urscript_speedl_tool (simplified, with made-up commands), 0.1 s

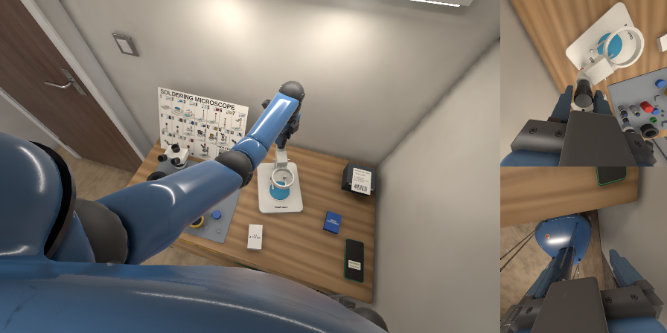R 244 794 -33, 1 100 5, 95 0 -30, 94. L 128 704 551, 0 100 0, -73 0 -68, 41. Base. Camera 941, 0 86 52, 100 0 0

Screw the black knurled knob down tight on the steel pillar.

right: speedl(in_tool([0.000, 0.000, 0.000, 0.00, 0.00, 0.00]), a=5)
right: rq_move(0)
left: speedl(in_tool([-0.002, -0.004, 0.001, -0.06, 0.05, -1.89]), a=5)
left: rq_move(144)
set_base([0.000, 0.000, 0.00])
